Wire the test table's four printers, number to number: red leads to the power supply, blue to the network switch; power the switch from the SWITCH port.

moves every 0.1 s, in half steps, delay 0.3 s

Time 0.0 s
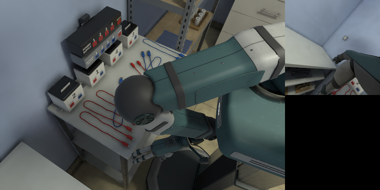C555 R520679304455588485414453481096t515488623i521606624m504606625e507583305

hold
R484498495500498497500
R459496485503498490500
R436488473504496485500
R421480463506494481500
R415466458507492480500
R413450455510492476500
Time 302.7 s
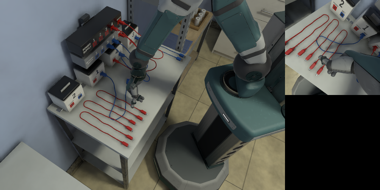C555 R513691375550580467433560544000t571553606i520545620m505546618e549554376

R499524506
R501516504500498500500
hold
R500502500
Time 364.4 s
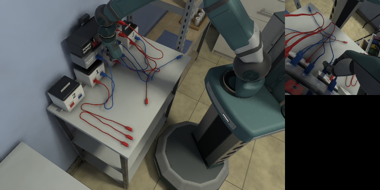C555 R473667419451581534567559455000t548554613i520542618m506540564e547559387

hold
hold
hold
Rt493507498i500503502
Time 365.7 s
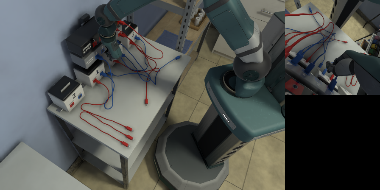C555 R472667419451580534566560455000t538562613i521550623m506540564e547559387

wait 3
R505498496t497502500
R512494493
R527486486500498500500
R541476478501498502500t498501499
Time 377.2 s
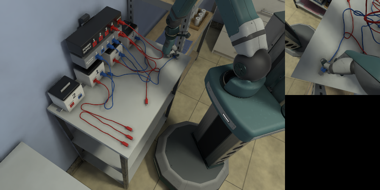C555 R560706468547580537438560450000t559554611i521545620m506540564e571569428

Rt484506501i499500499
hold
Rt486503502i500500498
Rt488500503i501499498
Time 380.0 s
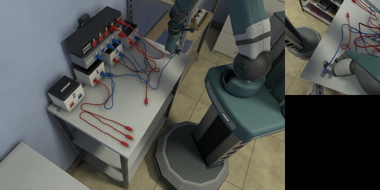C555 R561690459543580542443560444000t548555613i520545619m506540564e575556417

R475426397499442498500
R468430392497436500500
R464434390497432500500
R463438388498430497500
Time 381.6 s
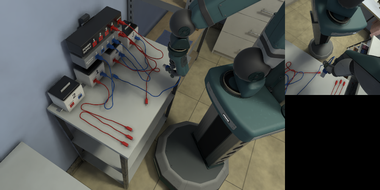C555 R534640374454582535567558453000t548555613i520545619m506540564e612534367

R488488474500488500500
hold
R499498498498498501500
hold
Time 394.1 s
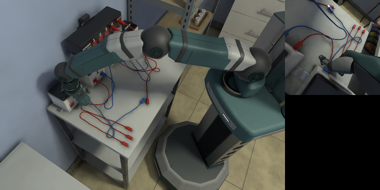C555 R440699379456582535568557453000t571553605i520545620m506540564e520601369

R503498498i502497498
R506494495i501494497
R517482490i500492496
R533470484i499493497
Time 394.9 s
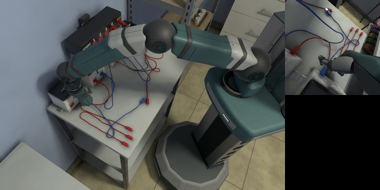C555 R444696376455582535568557453000t571552606i521540617m506540564e522594368

R598470465500554503500t495501502i500503501
R595482463501564502500t497501501
R592496473500574500500i500501500
R589504492499584498500
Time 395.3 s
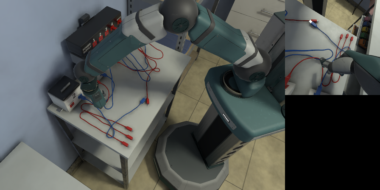C555 R463687371462580547551560438000t562553610i521544620m506540564e532574365

R586512519499592498500
R585516542499596498500
R586520556499598498500
R582522559500594500500
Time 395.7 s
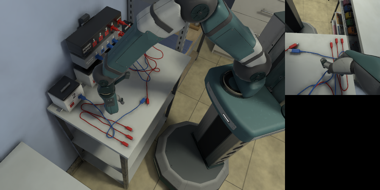C555 R483687368491580560510560421000t560554610i521545620m506540564e540563363

R565528549500576500500
R546534533500554500500
R525536517499530498500
R512530506
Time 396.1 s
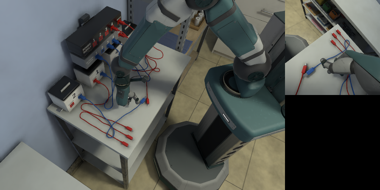C555 R502691379531580552459560432000t560554610i521545620m506540564e543559370

R502520503500502500500
R500510500
hold
hold
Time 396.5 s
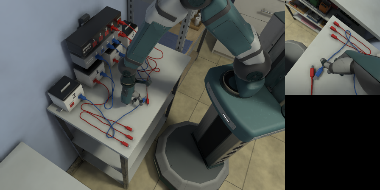C555 R507697382540580545447560441000t560554610i521545620m506540564e542561374

hold
R506504508t499500500
R513510515500498500500
R519520523
R522526523500498500500
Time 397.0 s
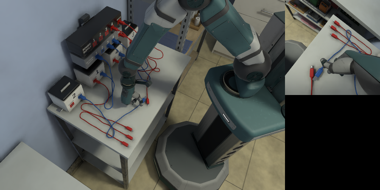C555 R507698382540580545447560440000t560554610i521545620m506540564e541562374

R517528517500498500500
R509524509
R502516503
R501510502
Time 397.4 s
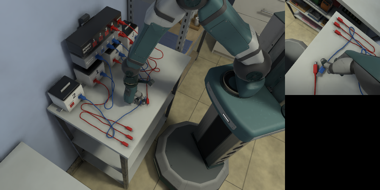C555 R510702386540580545447560440000t559554610i521545620m506540564e540563377

hold
hold
hold
Rt483507501
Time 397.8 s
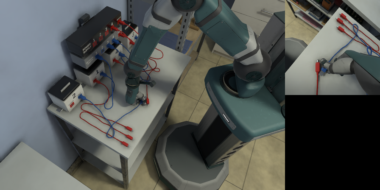C555 R511706387539580546448560440000t559554610i521545620m506540564e538566378

hold
Rt484507500
Rt484507500
Ri500499500
hold
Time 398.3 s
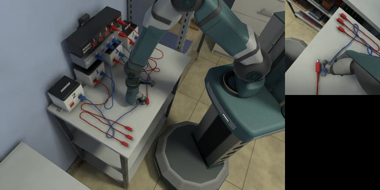C555 R511706387539580546448560440000t550556612i521546620m506540564e538566378

Rt488506500i500498499
hold
hold
hold
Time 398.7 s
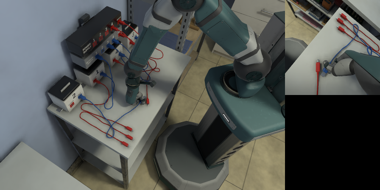C555 R511706387539580546448560440000t548556612i520546620m506540564e538566378

R498504501
Rt489505500
Rt492504500
Ri500499500
R498502501
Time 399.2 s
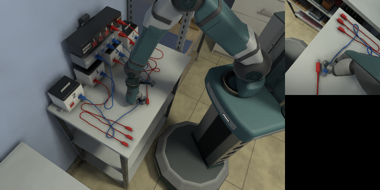C555 R511706387539580546448560440000t549556612i520546620m506540564e538566378

hold
hold
hold
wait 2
Rt491504501
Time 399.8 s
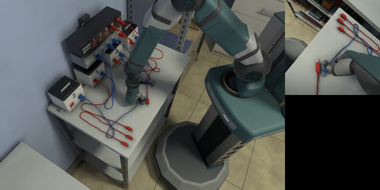C555 R511706387539580546448560440000t549556612i520546620m506540564e538566378

Rt490503501
Rt490502502
Rt489502502
Rt489501502
Rt488501503
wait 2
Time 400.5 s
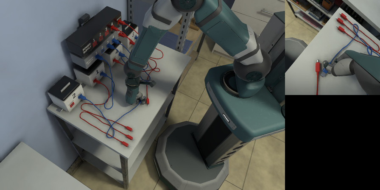C555 R511706387539580546448560440000t549555613i520545620m506540564e538566378

hold
R498490501
R498474504500498500500
R498448507500488500500
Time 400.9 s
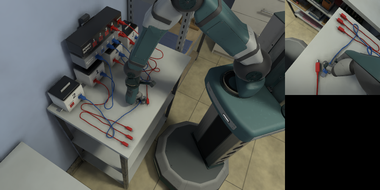C555 R511706387539580546448560440000t548554613i520545620m506540564e538566378

R497432510500478500500
R499442508500480500500
R501464504499488498500
R498486501499494498500
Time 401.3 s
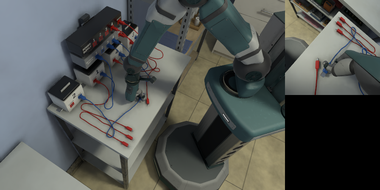C555 R510698388537580548451560437000t548555613i520546620m506540564e541562378

R498496501
hold
R500500500500500500500
R500498500500498500500
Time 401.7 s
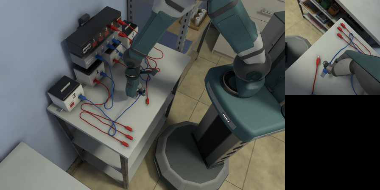C555 R510692389533580551457560433000t548555613i520546620m506540564e547557377

R497492500500488500500
R497480500500472500500
R496462501500446500500
R495448504500424500500
R494438505500410500500
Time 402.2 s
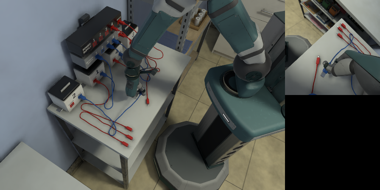C555 R510691389531580552459560431000t548555613i520546620m506540564e547556377

R496436508499408498500
R490436517499408498500
R484438526499412498500
R476440535499418498500
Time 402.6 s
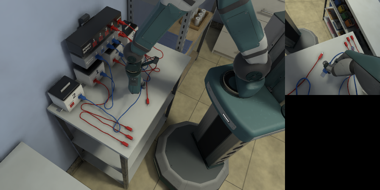C555 R508682390503580560496560420000t548555613i520546620m506540564e554550375

R469444542500424500500
R459458549500438500500
R448476555500456500500
R439492559500472500500
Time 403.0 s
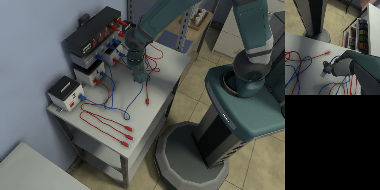C555 R503668395468580550544560433000t548555613i520546620m506540564e563544375

R435504557500484500500
R436512552
R438516548
R441518541
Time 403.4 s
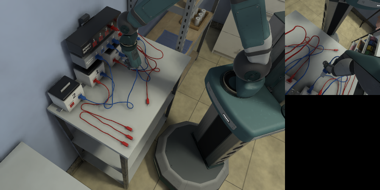C555 R492662405453580536565559452000t548555613i520546620m506540564e561546379

R447516536501502502500
R458512528501504502500
R468508521
R481504511
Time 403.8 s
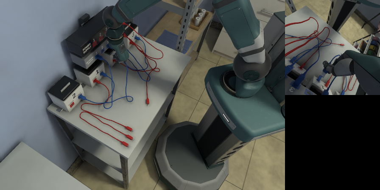C555 R481665414452581534566559454000t548555613i520546620m506540564e551554385

R491502504500500500500
hold
hold
hold
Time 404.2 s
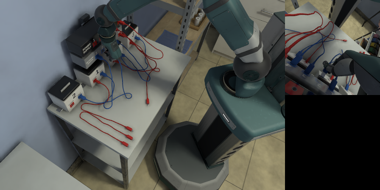C555 R472667419452580535565559453000t548555613i520546620m506540564e546560387

R494498505
R487498509
R487500509
R488500507
R489498505
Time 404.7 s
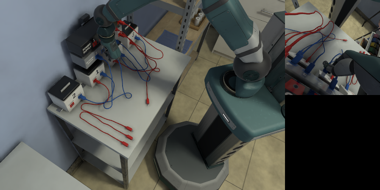C555 R471667420452580535565559453000t548555613i520546620m506540564e546560387

R488496507
R489498508
R487500509
R485502511
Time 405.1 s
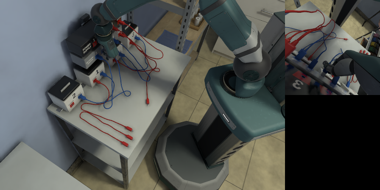C555 R469667421452581535565559453000t548555613i520546621m506540564e544562388

R483504510
R483504510
R483506510
R483508510
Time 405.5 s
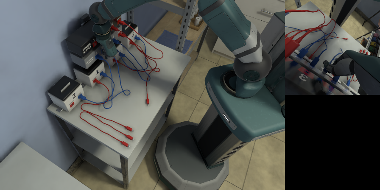C555 R467667422453581535565559452000t548556613i520548621m506540564e543563389

R484508512
R484506512
R485504511
Rt492499503
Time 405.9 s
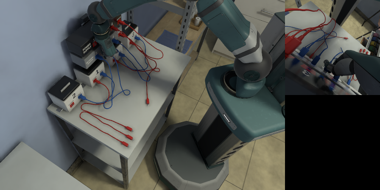C555 R466667423453581535565559452000t548559611i520549621m506540564e542565389

R490506507t493495504
R497504502t493491505
R504502499
R504500499t492491506
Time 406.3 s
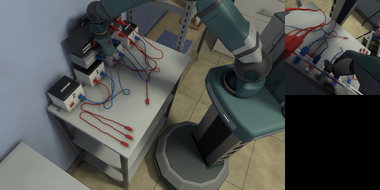C555 R465667423453581536565559452000t548560611i520549621m506540564e542565389

R502498499t491495504
hold
hold
hold
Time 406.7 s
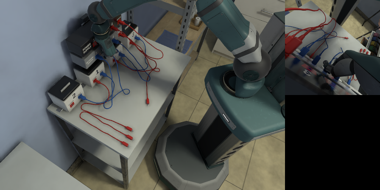C555 R466667423452580535565559452000t548555612i520546621m506540564e543564389

Rt500503500i501499498
Rt499504498
R502500499t499503499
Rt499500500i500498498
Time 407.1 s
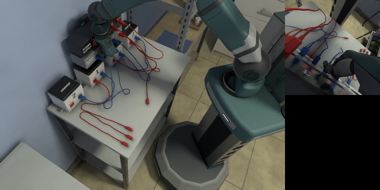C555 R466667423452580535565559453000t548554611i520546621m506540564e543564389

Rt500498501i500498499
Rt500496501i500498500
Rt500496501i500497500
hold
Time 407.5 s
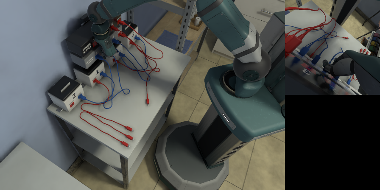C555 R466667422452580535565560453000t551555610i521545618m506540564e543564389

hold
Rt499509497i499503501
Rt498512495i499504501
Ri499505501
Rt504507495i499504501
R503498498i500503501
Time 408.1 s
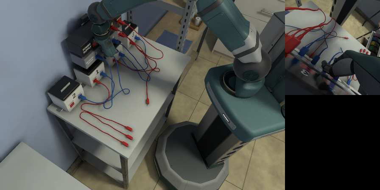C555 R466667422452580535565560453000t552552611i521544619m506540564e543564389

R506494495500498500500i501500501
R515484487t500501500i502496500
R526476478500500500500t497500501i501493498
R546468464500508500500t496500501i499491496
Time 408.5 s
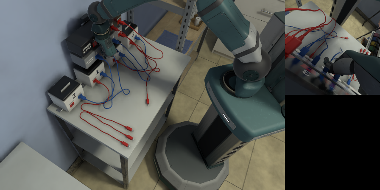C555 R466667423452580535565559453000t554562606i520548620m506540564e543564389

R559466452500514500500t497500501i499498499
R572468443500520500500i500502501
R578474438500526500500i500504501
R573482437500536500500
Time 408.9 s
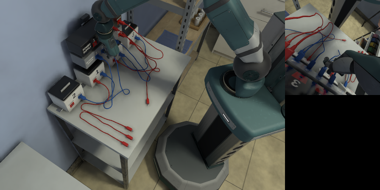C555 R472662418452580536564560452000t553564605i521542619m506540564e548557386

R564490441500546500500
R550500446499560498500
R539508455499572498500
R535514460499580498500
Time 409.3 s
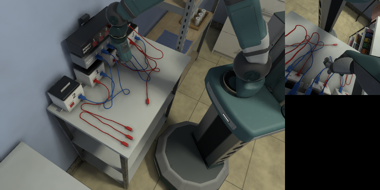C555 R487657406459580544554561441000t551564606i520544619m506540564e560547379

R535516462500582500500
R536516464500584500500
R537516466500586500500
R534518472500590500500
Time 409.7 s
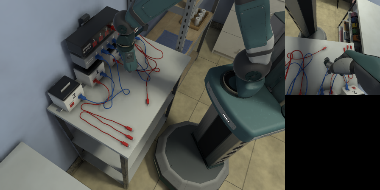C555 R498658397485580558520560423000t551564606i520545619m506540564e565544375

R535520480500594500500
R532524489499596498500
R529528499500598500500
R527532503500600500500
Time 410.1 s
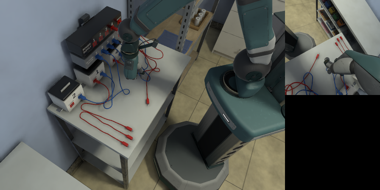C555 R507661390521580556471560425000t551564606i520545619m506540564e566543373

R528530504500602500500
R531530502500602500500
R534530500500600500500
R535532497500598500500
